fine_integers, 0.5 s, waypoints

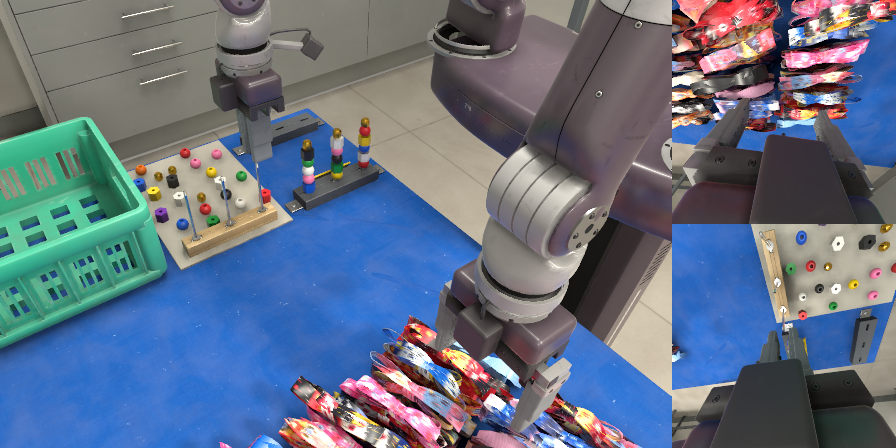R 398 -245 140, 0 0 -100, 0 -100 0, 16. L 373 179 107, 0 0 -100, 0 -100 0, 94. Base. Camera 650 329 566, -41 -61 -68, -83 56 0
39811,-24501,13963,-31370,-16,77,1600,37311,17893,10713,-31415,1,29,9400,0,0,0

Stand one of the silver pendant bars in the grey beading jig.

40000,-24429,7316,-31420,-153,-1,1600,37333,17884,10686,-31407,1,11,9400,-1,3,1
